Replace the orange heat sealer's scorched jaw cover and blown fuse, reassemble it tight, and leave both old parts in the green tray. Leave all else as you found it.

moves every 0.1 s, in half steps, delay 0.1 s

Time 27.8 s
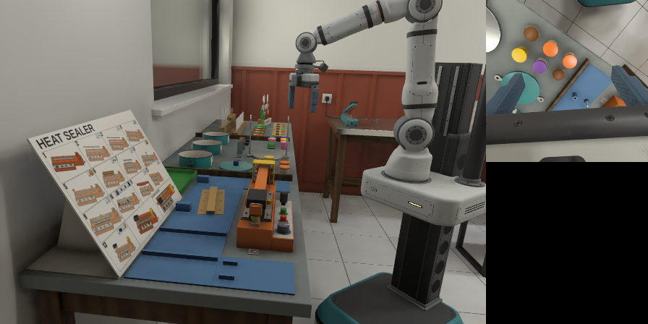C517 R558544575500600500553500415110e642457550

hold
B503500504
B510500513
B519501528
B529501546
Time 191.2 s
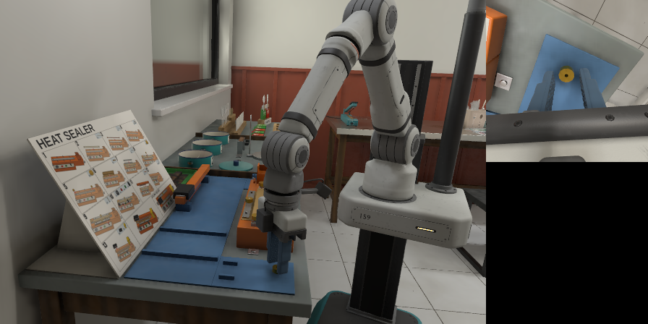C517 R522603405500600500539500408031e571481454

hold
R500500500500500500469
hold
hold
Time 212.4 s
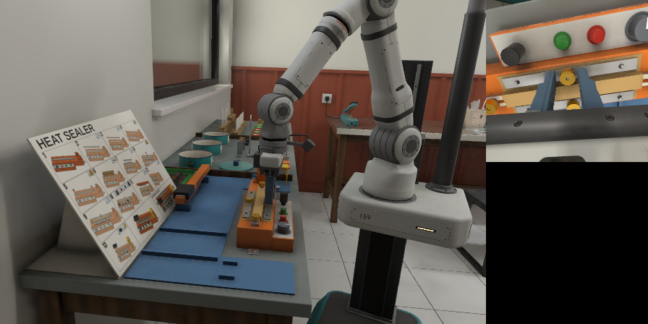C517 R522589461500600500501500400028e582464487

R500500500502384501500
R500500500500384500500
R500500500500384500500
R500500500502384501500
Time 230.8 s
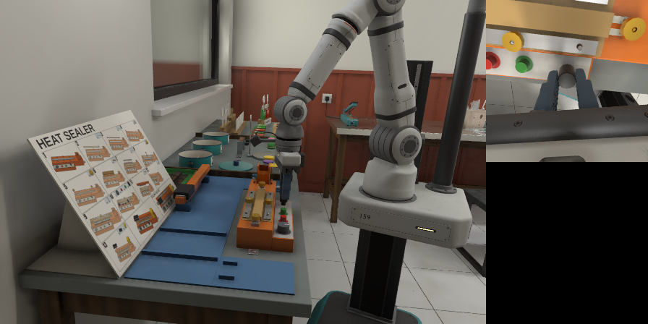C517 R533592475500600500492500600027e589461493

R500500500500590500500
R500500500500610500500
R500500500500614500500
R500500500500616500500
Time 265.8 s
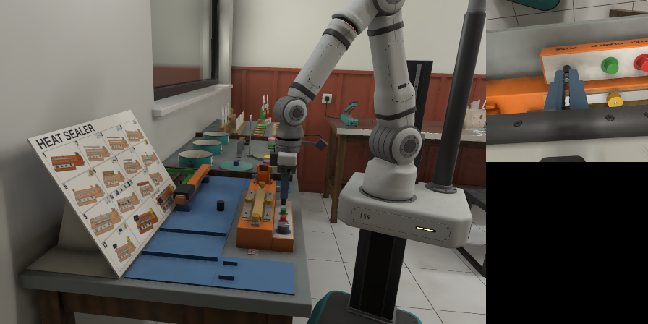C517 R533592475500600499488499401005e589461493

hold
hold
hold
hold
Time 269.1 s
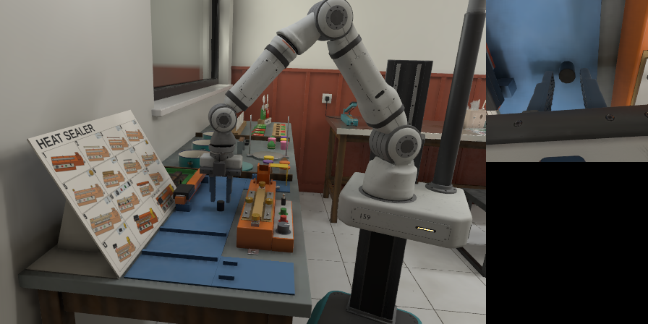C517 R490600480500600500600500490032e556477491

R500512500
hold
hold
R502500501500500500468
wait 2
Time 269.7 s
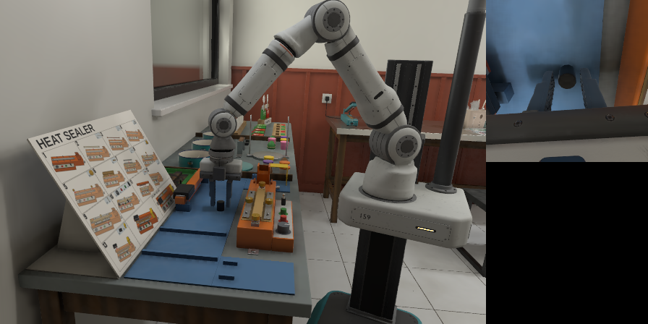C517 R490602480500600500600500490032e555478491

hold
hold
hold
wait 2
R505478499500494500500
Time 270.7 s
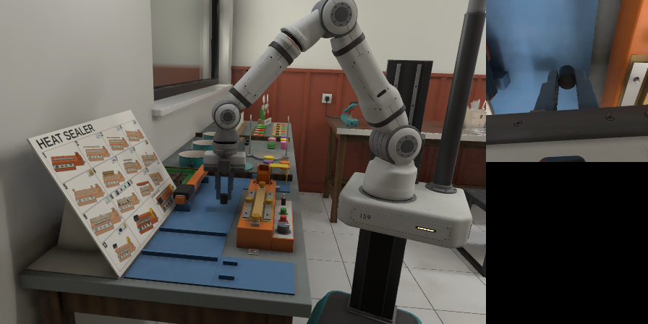C517 R495594480500600500599500511021e564471492

R550462494500444500500
R536476497500458500500
R529484498500466500500
R538488494500454500500
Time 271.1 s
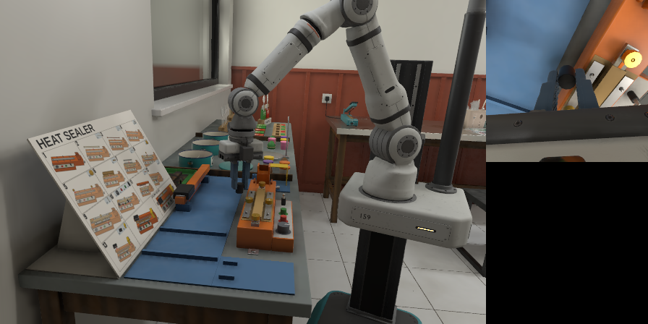C517 R504587479500600500589501546021e573466493

R557488493501434498500
R574490491500414500500
R583492492500404500500
R586496491500402500500
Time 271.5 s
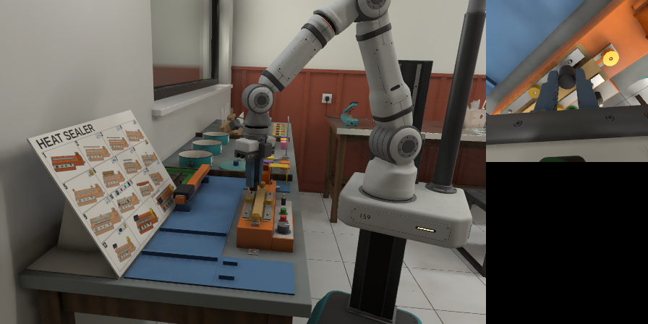C517 R516585477500600500554500584021e585462493

R578498492500406500500
R561502493501426498500
R541506496500448500500
R523520497500472500500
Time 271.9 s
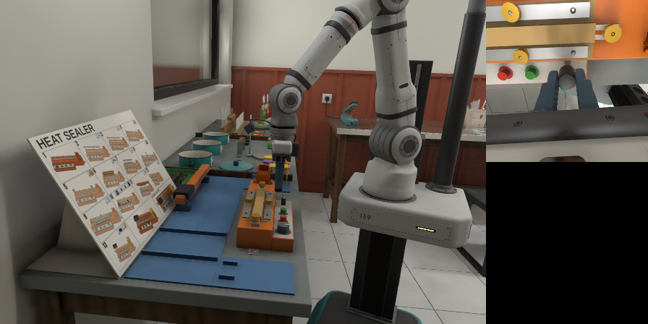C517 R531585475500600500497500600021e594459495

R510528499
R500522500
hold
hold
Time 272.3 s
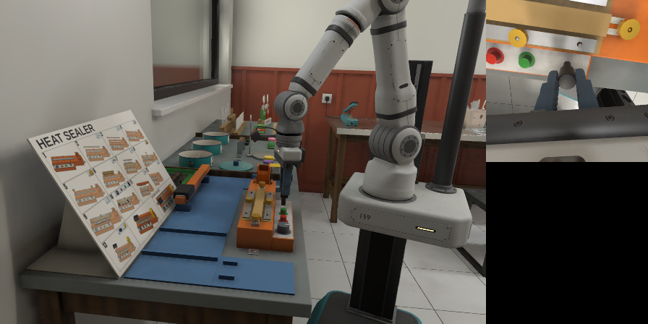C517 R533589475500600500489500599021e591460494

hold
R500504500
R500508500
R498508499
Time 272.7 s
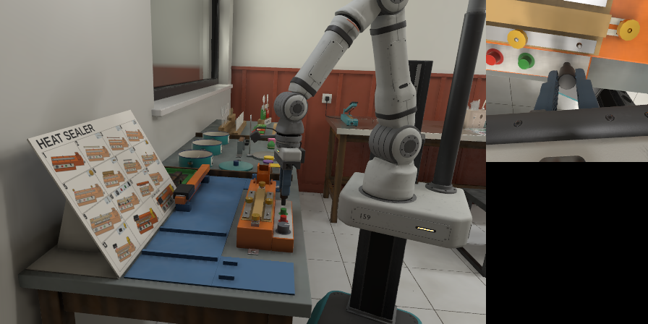C517 R533590475500600500489500599021e590460493

hold
hold
hold
R500504500
R500510500500506500500
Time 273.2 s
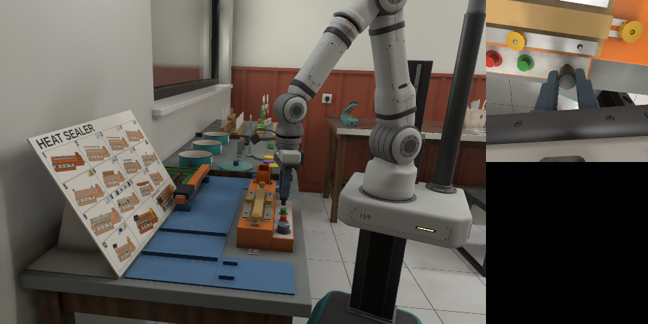C517 R533590475500600500489500599021e590460493

R500508500500546500500
R500504500500588500500
R500504500498612499500
R500504500498616499500
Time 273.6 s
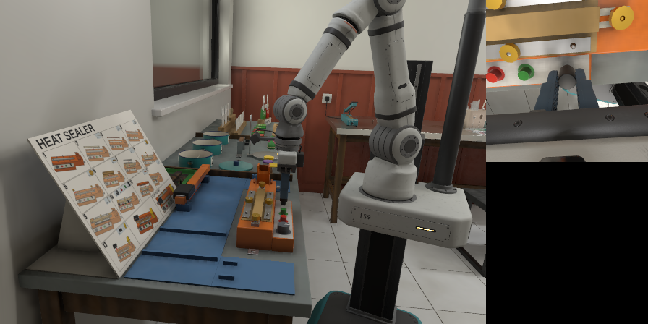C517 R533591475500600500530500595021e589460493

R500504500500616500500
R500504500500616500500
R500504500498618499500
R500504500498618499500
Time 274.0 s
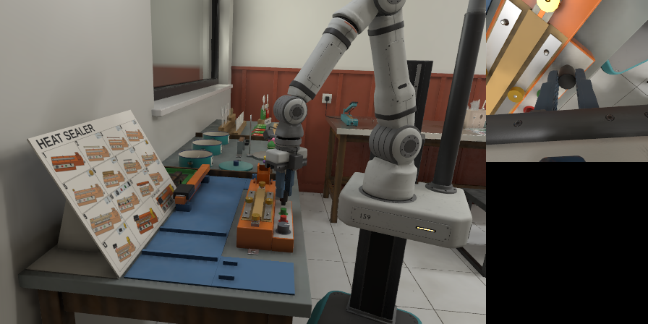C517 R533591475500600500591500542021e589460493

R500504500500616500500
R498504499500616500500
R498504499498618499500
R498504499498618499500
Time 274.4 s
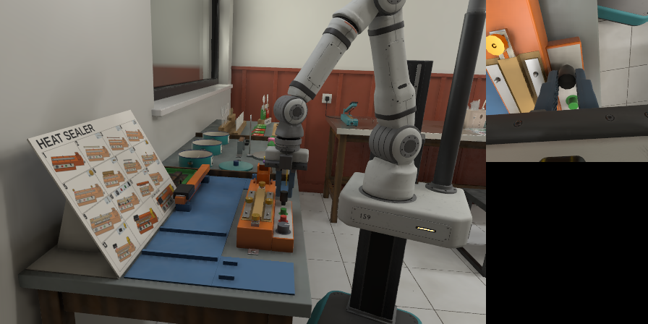C517 R533591475500600500592500461021e589460493

R498504499500616500500
R498504499500616500500
R498504499498618499500
R498504499498618499500
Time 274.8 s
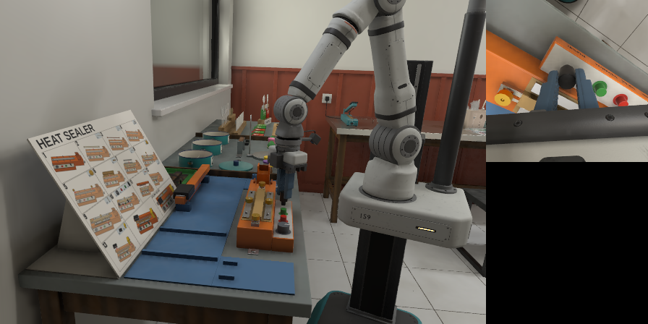C517 R533591475500600500533500406021e589460493

R498502499497616501500
R497502501499616502500
R497502501498616499500
R497502501498618499500
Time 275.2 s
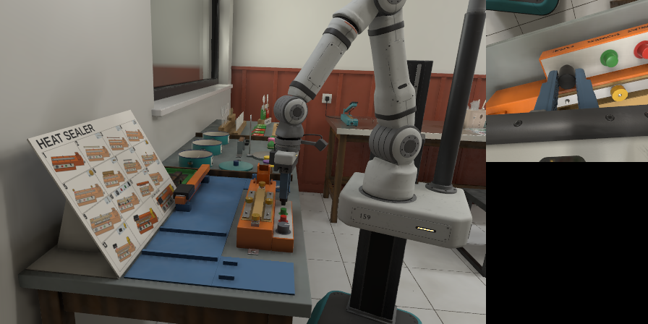C517 R533591475500600500452500412021e589460493

R497502501499618502500
R497502501499616502500
R499502502500616500500
R499502502500618500500
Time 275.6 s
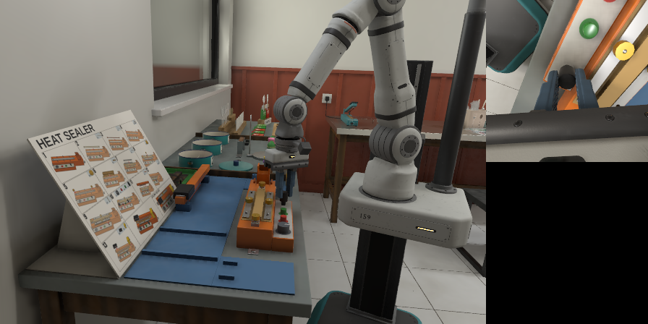C517 R533591475500600500403500477021e589460493

R499502502500618500500
R499502502500616500500
R499502502500616500500
R499502502500610500500
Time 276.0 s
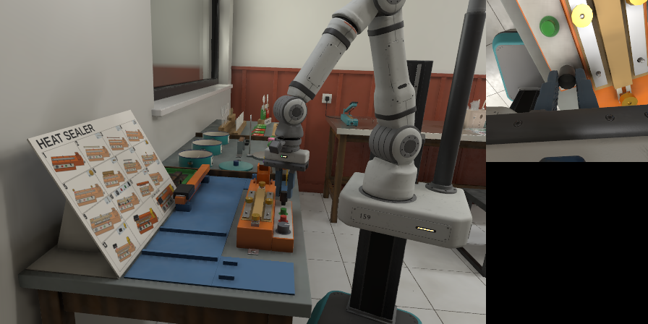C517 R533591475500600500417500556021e589460493

R500502500500572500500
hold
hold
hold
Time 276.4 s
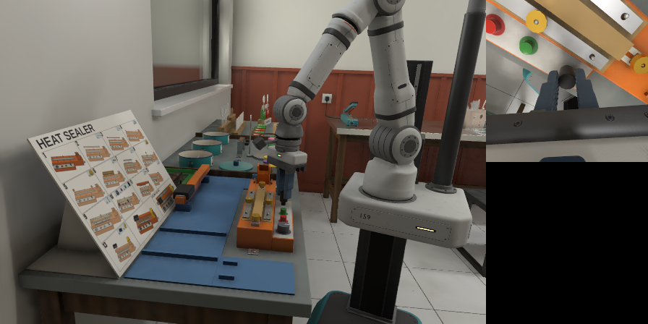C517 R533591475500600500447500585021e589461493

R500502500500500500510
R500502500500492500509
R500502500500454500500
R500502500500412500500
R500500500500390500500
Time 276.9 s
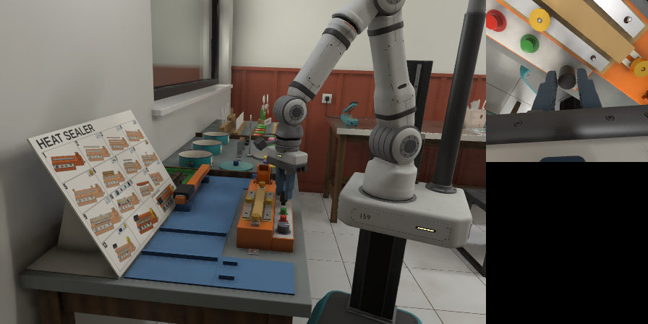C517 R533592475500600500430500572031e589461493

R500498500500386500500
R500498500500384500500
R500500500500384500500
R500500500500384500500
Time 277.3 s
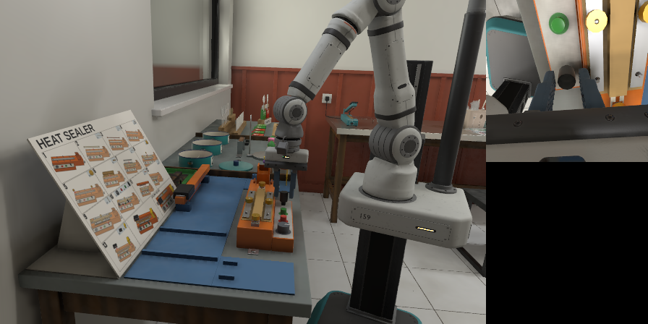C517 R533592475500600500400500497030e589461493

R499500502500384500500
R499500502500384500500
R500500500500386500500
R501500498500386500500
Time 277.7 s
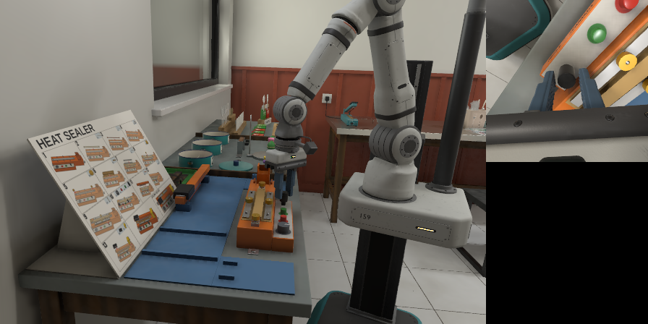C517 R533592475500600500435500424030e589461493

R500500500500384500500
R500500500500384500500
R500500500502384501500
R500500500502384501500
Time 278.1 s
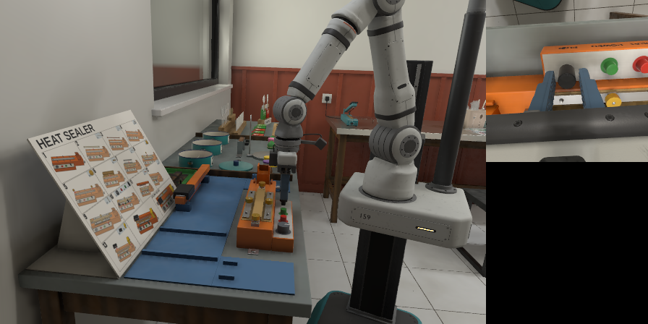C517 R533592475500600500512500401030e589461493

R500500500500384500500
R500500500500384500500
R500500500500384500500
R502498501500384500500
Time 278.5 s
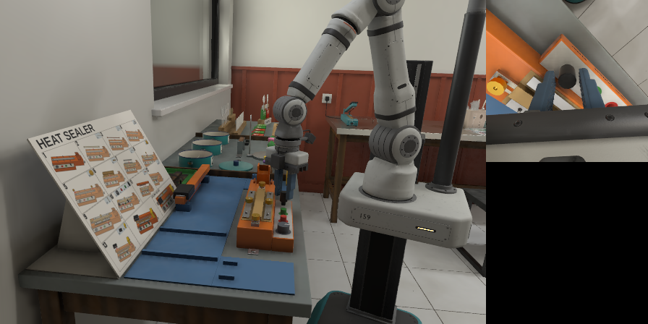C517 R533592475500600500582500443030e589461493

R500498500500386500500
R500500500499386502500
R500500500501384503500
R499500502502384501500
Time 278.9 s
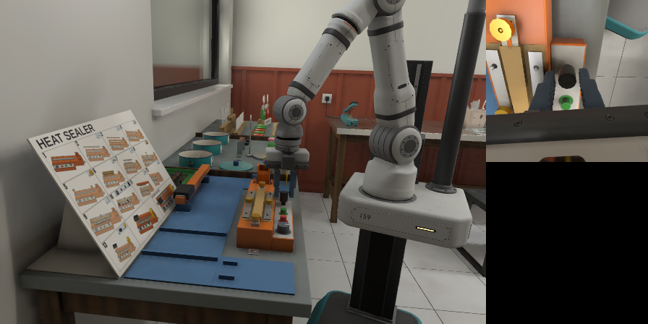C517 R533592475500600499598500522030e589460493

R500500500502392501471
R500500500500432500500
R500500500500482500500
R500498500500542500500
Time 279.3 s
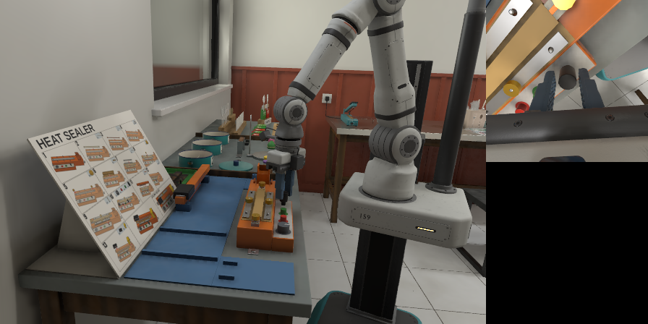C517 R533592475500600500567500574022e589461493

R500500500500588500500
R500500500500610500500
R500500500498614499500
R500500500498616499500
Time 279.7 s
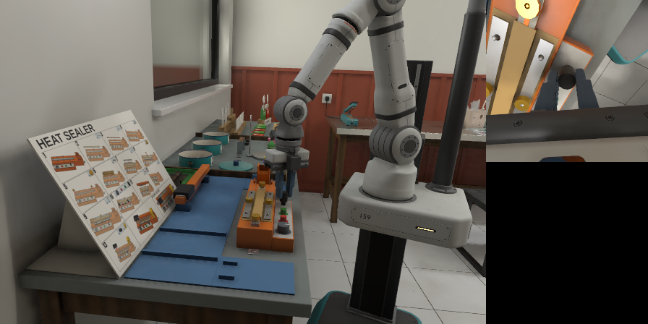C517 R533592475500600500598500522021e589460493

R500500500498616499500
R500498500498616499500
R500498500498616499500
R500498500498616499500
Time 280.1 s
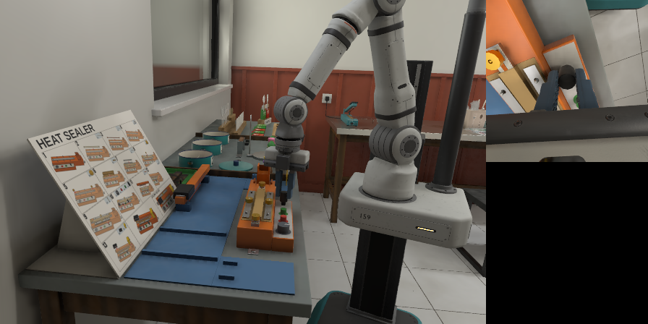C517 R533592475500600500581500442021e589460493

R500498500498616499500
R500498500498616499500
R500498500498616499500
R498498499498616499500
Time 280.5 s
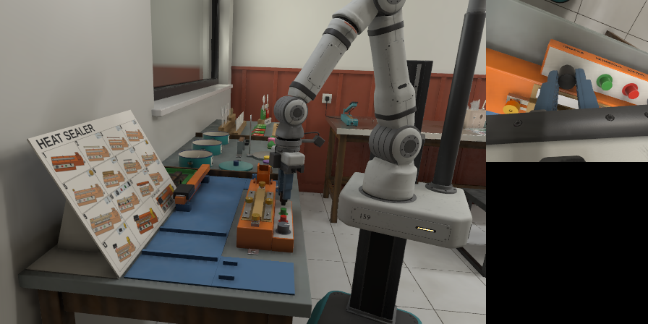C517 R533592475500600500512500401021e589460493

R500498500498616499500
R500498500498616499500
R500498500497616501500
R500498500497614501500
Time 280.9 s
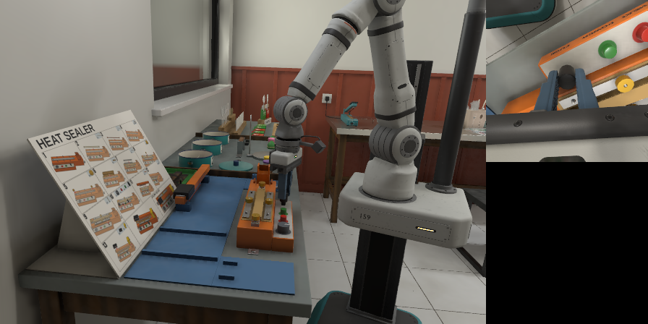C517 R533592475500600500434500425021e589461493

R500498500497614501500
R500498500498616499500
R500498500500616500500
R500498500500616500500
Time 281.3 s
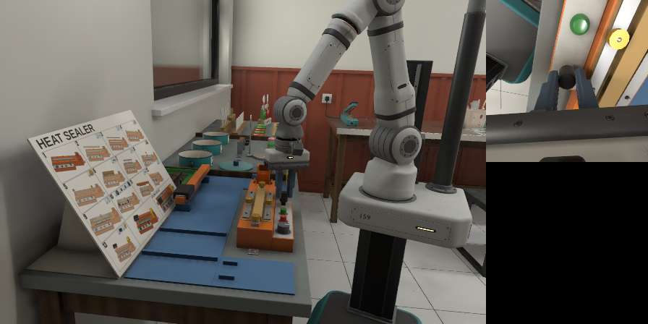C517 R533592475500600500400500498021e589461493

R500498500500616500500
R500498500500616500500
R500498500500608500500
R500498500500570500500
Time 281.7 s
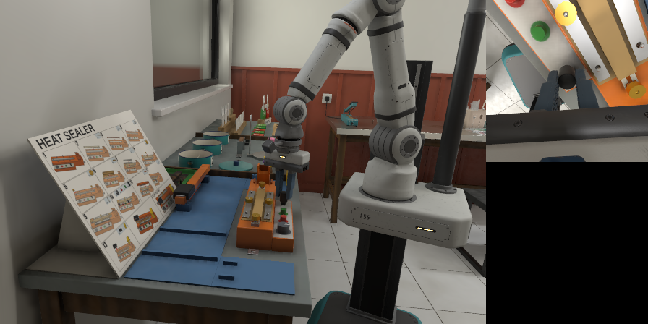C517 R533592475500600500431500572021e589461493

hold
hold
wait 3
R500496500
hold
